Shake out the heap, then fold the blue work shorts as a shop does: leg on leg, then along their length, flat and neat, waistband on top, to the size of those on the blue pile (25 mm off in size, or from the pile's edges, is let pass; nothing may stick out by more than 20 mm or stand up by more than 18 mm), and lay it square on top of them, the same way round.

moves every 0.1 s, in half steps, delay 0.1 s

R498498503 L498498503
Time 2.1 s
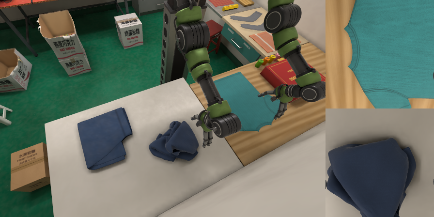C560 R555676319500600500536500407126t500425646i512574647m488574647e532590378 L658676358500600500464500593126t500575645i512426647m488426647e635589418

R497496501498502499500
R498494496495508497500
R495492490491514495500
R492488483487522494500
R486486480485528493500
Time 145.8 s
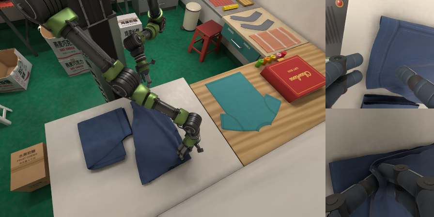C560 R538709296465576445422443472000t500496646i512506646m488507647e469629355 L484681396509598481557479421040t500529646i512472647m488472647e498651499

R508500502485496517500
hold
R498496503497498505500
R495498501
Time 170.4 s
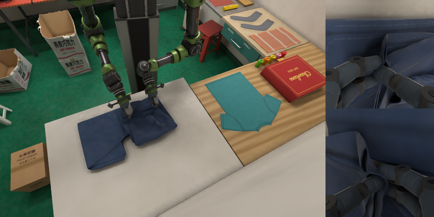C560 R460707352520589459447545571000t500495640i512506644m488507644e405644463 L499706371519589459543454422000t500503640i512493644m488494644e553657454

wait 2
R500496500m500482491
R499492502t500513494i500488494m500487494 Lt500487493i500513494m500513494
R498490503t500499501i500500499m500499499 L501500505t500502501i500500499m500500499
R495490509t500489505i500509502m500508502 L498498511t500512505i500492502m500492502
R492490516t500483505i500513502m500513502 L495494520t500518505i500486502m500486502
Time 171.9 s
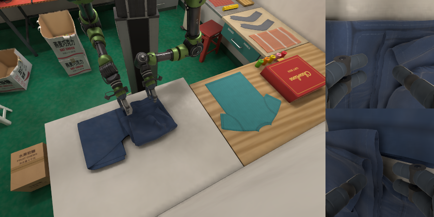C560 R456696360518591463445540573032t500475646i512524647m488524647e402638471 L495697380517591463544460420032t500525646i512476646m488476647e556656452

R504454474512500507500t500496500 L525454482511500505500i500496500m500496500
R504446463514500508500t500495500i500506500m500505500 L533444476515498507500t500506500i500494500m500494500
R505440454516500508500i500504500 L542438469515498507500t500503500i500497500m500497500
R504434447516502508500t500494500i500507500m500507500 L549432466516500508500t500507500i500493500m500493500
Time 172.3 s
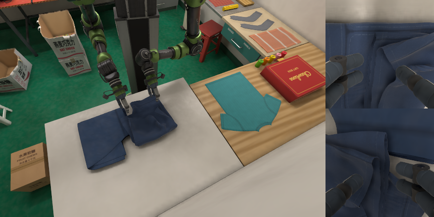C560 R456689356514594470444533576042t500470646i512529647m488529647e407644464 L500689377514594470545467417042t500530646i512471647m488471647e554656455

R507432443516500508500t500497500i500503500m500504500 L553432462516500508500t500503500i500497500m500497500
R507432439516500508500t500493500i500507500m500507500 L557432460516500508500t500508500i500492500m500492500
R508434437516500508500t500496500i500503500m500503500 L558432458515500507500t500503500i500497500m500497500
R507434434516500508500t500492500i500508500m500508500 L561432458515500507500t500508500i500492500m500492500
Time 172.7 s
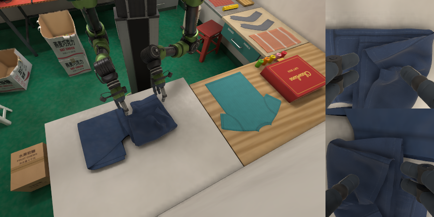C560 R457678346510597479443523579054t500464646i512535647m488535647e416654447 L508678371510597480547478414054t500536646i512465647m488465647e547657458

R507434434518500509500t500497500i500504500m500504500 L564432457515500507500t500503500i500497500m500497500
R507438434516500508500t500492500i500508500m500508500 L563436459515500507500t500508500i500492500m500492500
R507442439515500507500t500497500i500504500m500504500 L559440461513500506500t500503500i500496500m500496500
R507452450513500506500t500494500i500506500m500506500 L548452468511500505500t500506500i500494500m500494500
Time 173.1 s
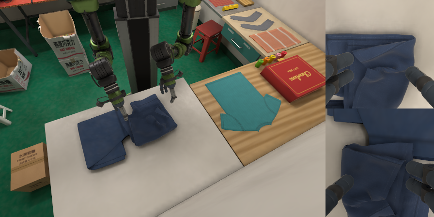C560 R459667335506599488442513581067t500457646i512541647m488541647e424659423 L519667364505599489548488413066t500542646i512459647m488459647e538659451

R504464463 L538462476508500502500i500496500
R503478480505500503500 L522478487
R500488493 L509488496502500501500
hold
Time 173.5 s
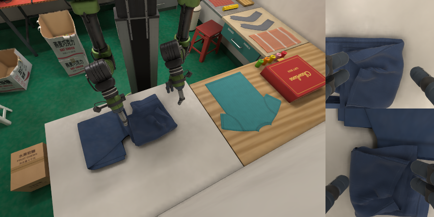C560 R459662329503600493442507581075t500453646i512545647m488545647e427659412 L525661360503600493548493412075t500547646i512455647m488455647e535659445

L501498503
hold
hold
R508508498502500501500 L499508495502500501500
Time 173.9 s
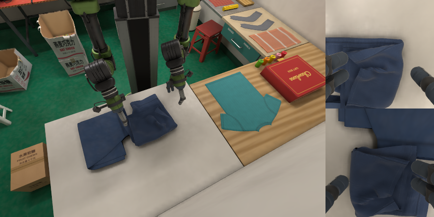C560 R459661329503600494442507581075t500453646i512546647m488546647e427659412 L525661360503600494548493412075t500547646i512454647m488455647e535659444

R515518495503498502500i500499500 L498518487503500502500i500501500
R525530490505498503500t500504500i500497500m500497500 L497530477505500503500t500496500i500503500m500503500
R534540483507496504500t500502500i500498500m500498500 L497540470508500502500t500498500i500502500m500501500
R541548478510496506500t500505500i500496500m500496500 L495550462511500505500t500495500i500504500m500504500
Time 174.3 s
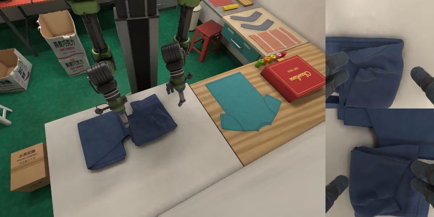C560 R462665327502600496441504581073t500455646i512544647m488545647e428659410 L525664357502600496548496412072t500545646i512456647m488456647e534659442

R547556477511496509500t500501500i500499500m500498500 L495556455511500505500t500499500i500501500m500501500
R550560476511496509500t500503500i500497500m500498500 L494560452512500507500t500497500i500503500m500502500
R551560475509494508500t500501500i500499500m500500499 L496560453512500507500t500499500i500501500m500500499
R551560475510494506500m500499500 L495560455512500507500t500500499m500501500
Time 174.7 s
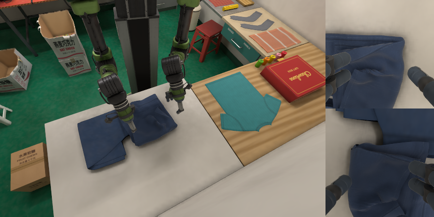C560 R470674323497600502439496579068t500457646i512542647m488542647e431659405 L524674350499600503548503412068t500543646i512458647m488457647e533659436

R550560476510494506500 L495560455512500507500t500500499
R550560476512496507500i500499500m500498500 L494560452510500506500i500501500m500502500
R550560476512496507500i500499500m500499500 L496560453510500506500t500498500i500502500m500503500
R544562478510496506500t500504500i500497500m500497500 L497562458509500505500t500496501i500503500
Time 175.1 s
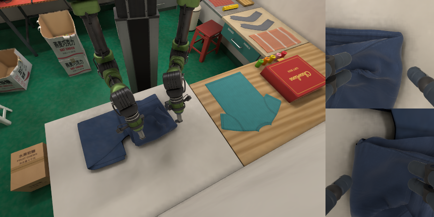C560 R478685319492599509437488577067t500458646i512542647m488541647e435657399 L523684342495599511547512413066t500542645i512458647m488459647e532659430

R535564484507496504500t500503500i500497500m500497500 L496564467509500505500t500497501i500503500m500503500
R521566492t500506499i500495499m500495499 L497566482t500495500i500504500m500504500
R511566497t500502500i500497500m500497500 L498566492t500499500m500502500
R502566501t500505500i500497500m500497500 L499566502t500496500i500503500m500503500
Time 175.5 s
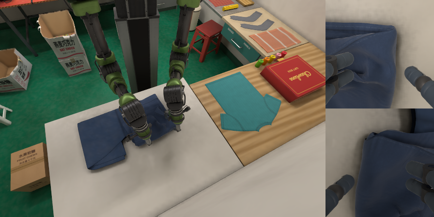C560 R484696316489599513436483575059t500462645i512538646m488538646e437657396 L523695336492598515547517413058t500538646i512462647m488462647e531658426

R501564503t500499500i500500501m500500501 L501564503t500501500i500501500m500501500
R499554502t500499500 L501554503t500501500
R499542502m500501500 L500544500
R499532502 L499532502
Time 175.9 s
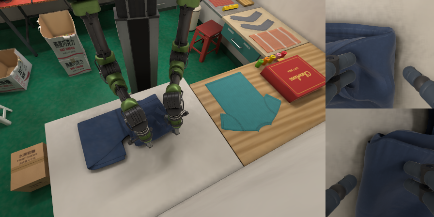C560 R484706316489599513436483575058t500462645i512537647m488537647e437657397 L523706336492598515547517413057t500538645i512463647m488463647e532658428

R499526502 L499526502
R499520502 L499520502
R499516502 L499516502
Li500499500
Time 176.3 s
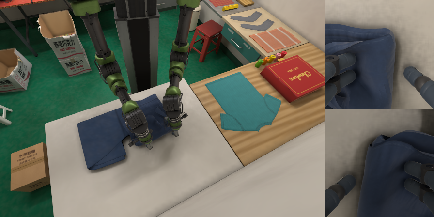C560 R484711316489599513436483575058t500462645i512537647m488537647e436657398 L522710336492599515547517413057t500538645i512463647m488463647e532659428

R501504503
Ri500500499
Lm500499500
Rt500499500
hold
R499502502502500501500t500502500i500499500m500499500 L501502503t500498500i500502500m500502500
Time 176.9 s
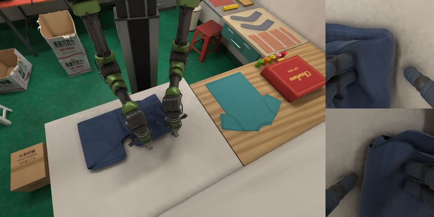C560 R484711316490599513436484575058t500462645i512537646m488537647e436657398 L522711336492599515547517413058t500538645i512463647m488463647e532659429

R498504503t500507499i500494500m500494499 L500504504502500501500t500492499i500506499m500506499
R497504505502500504500t500515497i500488498m500488498 L499504506t500484497i500512498m500512498
R496504507502500504500t500525493i500480496m500480496 L499504506503500502500t500474493i500520496m500520496
R496502507504500505500t500523493i500480496m500481496 L497502505503500502500i500518496m500518496
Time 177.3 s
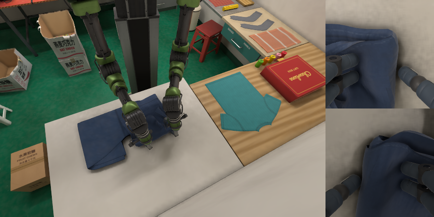C560 R483712317488598514436482575034t500476643i512528645m488527645e437657398 L522712337491598516547518414034t500524643i512472645m488473645e532659429

R497498505505500503500t500513497i500487498m500487498 L497500505505500503500t500507503i500498502m500497502
R497498505505500503500t500503501i500494500m500494500 L497500505505500503500t500514506i500494503m500493503
R497500505505500503500t500498503i500498501m500498501 L499498506505500503500t500517506i500491504m500491504
R497500505504500505500t500497503i500500501m500500501 L499500506505500503500t500504501i500498501m500498501
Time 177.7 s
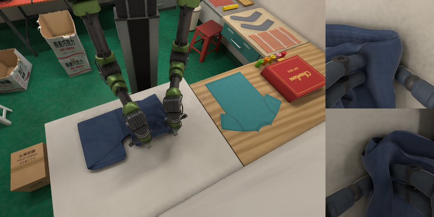C560 R483712317486598516437479574014t500486641i512517644m488517644e437657397 L522711338490598519547521414034t500525645i512474647m488474647e532658428

R497500505506500506500t500494503i500503502m500503502 L499502506507500504500t500497500i500503500m500503500
R498500503506500506500t500493503i500504502m500504502 L497504505510500503500t500489497i500510497m500510497
R498500503507500504500t500493503i500505502m500505502 L496504507510500503500t500480493i500516495m500516495
R497500505508500507500t500499501i500501501m500501501 L496502507510500503500t500473488i500523492m500523492
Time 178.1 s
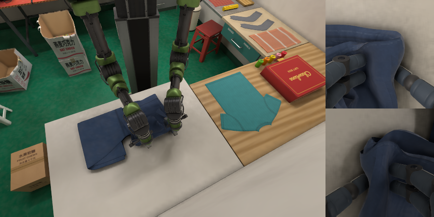C560 R483712318483597520437474574023t500480644i512520646m488520646e438656395 L521712338488597523546526415020t500518643i512480645m488481645e532658426

R496500507509500508500t500505498i500496499m500496499 L499498506509500505500t500478490
R496502507511500509500t500514495i500489497m500489497 L499498506510500506500t500483492i500516494m500516494
R495502504511500509500t500522490i500482494m500482494 L500500504512500507500t500488496i500514496m500514496
R496500502513500510500t500524488i500480492m500480492 L498500503515500507500t500486494i500516494m500517494
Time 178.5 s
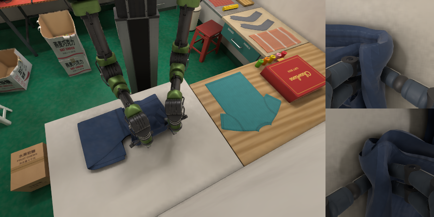C560 R482712319479594525439467572008t500489641i512514644m488513644e440655392 L521712339484595528545532417004t500507639i512487644m488486644e532658424

R497500505514500511500t500520490i500482493m500482493 L500500504516500508500t500485493
R498502503513500510500t500516493i500484494m500484494 L500502504515500507500t500486494
Rt500514494i500486495m500485494 Lt500488495i500514494m500515494
Rt500513495i500487495m500486495 Lt500489496i500513495m500514495
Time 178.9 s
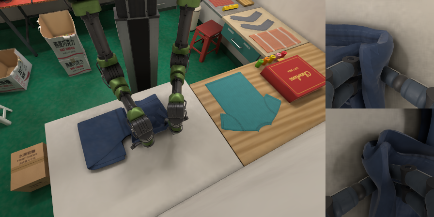C560 R482712319473591532441459569004t500492640i512512644m488513645e442654388 L521712339481591536544541420003t500507640i512487645m488486645e532657420

Rt500511495i500488495m500487495 Lt500490496i500512495m500513495
Rt500517491i500483492m500482492 Lt500484492i500518492m500518492
Rt500519490i500481492m500480491 Lt500482490i500520491m500520491
R496502502 L499500502
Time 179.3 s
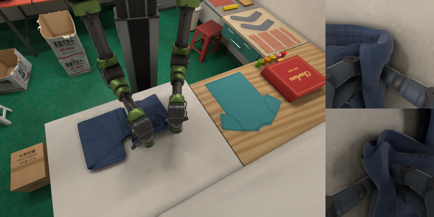C560 R482712319473591532441458569004t500492641i512512645m488513645e443654388 L521712340480591537544541420003t500507640i512487645m488487645e532657419

Rt500519490 Lt500482490m500521491
hold
Ri500481491
Li500520491
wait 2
R497494505498500499500 L500492504498500499500t500481490
R496484507495500497500 L498482508497500498500
R494470510491500495500 L495468511493500496500
R493456512491500492500m500480491 L494456513489500495500
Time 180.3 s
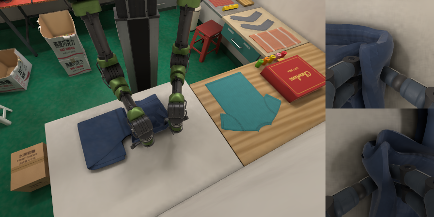C560 R481710320474592530441460570004t500492641i512512645m488513645e441655390 L520709340481592535544540419003t500507640i512487645m488487645e532657421

R489448519487500490500t500520489 L492448521485500493500
R485444524485500486500 L489444526482500491500m500521490
R484444530483500485500 L487446532481500489500
R483444532482500484500 L486446534480500488500
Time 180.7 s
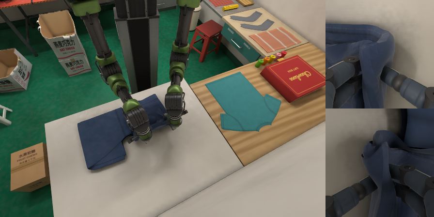C560 R480701323481596522438471573004t500492641i512512645m488513645e437657397 L519701344486596526546530416003t500507641i512487645m488487645e532658428

R482446533481502486500 L486446534478500489500
R483446532481502486500 L486446534478500489500
R484450530483502485500m500480491 L487450532480500490500
R486454527485502486500 L488454530483500490500
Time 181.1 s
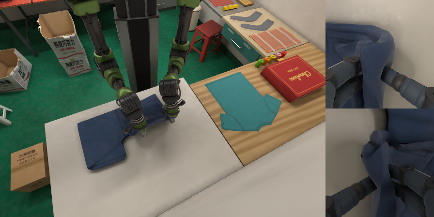C560 R477692328490599512437484576004t500491641i512511645m488513645e431659407 L517692349492599514547516413003t500507641i512488645m488487645e532659436

R488462523486500489500 L492464525485500491500
R490470517489500491500 L493472519488500493500i500520491
R494482510 L497484512
Rm500480491
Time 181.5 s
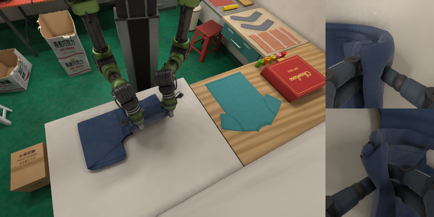C560 R476687331496600505436493577004t500491641i512511644m488513645e428659413 L515687352497600506548507412003t500508641i512488645m488487645e534659441

L501498503t500480489
hold
hold
hold
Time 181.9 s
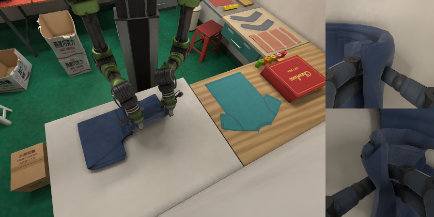C560 R476687331496600505436493577004t500491641i512511644m488513645e428659413 L515686352497600506548507412003t500508641i512488645m488487645e534659441

R499494502 L502496501
R499484502e500486500 L502486501e499486497
R497472501e500472500 L502472501e498472499
R498458499e500456500 L502458501e500456500
R498446499e501450498 L501448503e499450497
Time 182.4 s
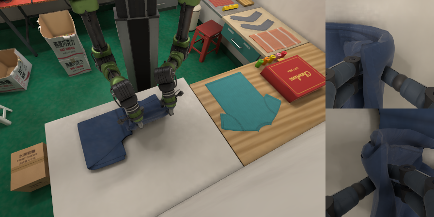C560 R475683331496600505436493577004t500491641i512511644m488513645e428656413 L515683352497600506548507412003t500508641i512488645m488487645e534656441

R500434500e503446495 L501436503e499448495
R500434500e503446495 L502436501e499446495
R500438500e502446497 L502438501e498446496
R497444501e501446498 L502444501e499446497
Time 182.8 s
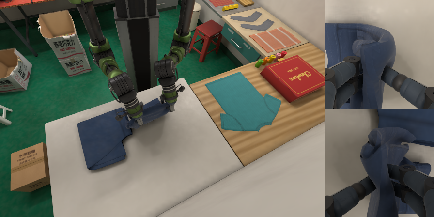C560 R476672331496600505436493577004t500491641i512511644m488513645e428647412 L515672352497600506548507412003t500508641i512488645m488487645e533647441

R497444501e501446498 L502446501e499446497
R499446502e500446500 L502448501e500446500
R500446500e501446498 L501448503e500446500
R500446500e501446498 L501446503e500446500
